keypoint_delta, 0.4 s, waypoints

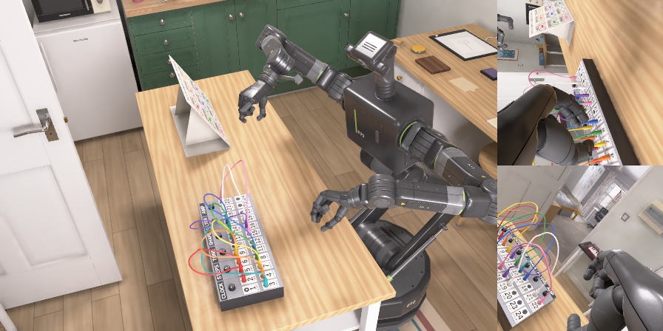R -49 891 1322, -24 94 -24, -67 -34 -66, 34, tips 15 13 109, 15 81 110, 6 43 74, -10 40 66, -21 39 60. L 143 1022 978, -59 77 -26, 41 0 -91, 24, tips 15 -27 124, 23 -67 125, 6 -66 125, -10 -40 66, -22 -39 59. Base. Camera 1213, -4 63 78, 100 6 0

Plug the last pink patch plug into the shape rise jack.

done
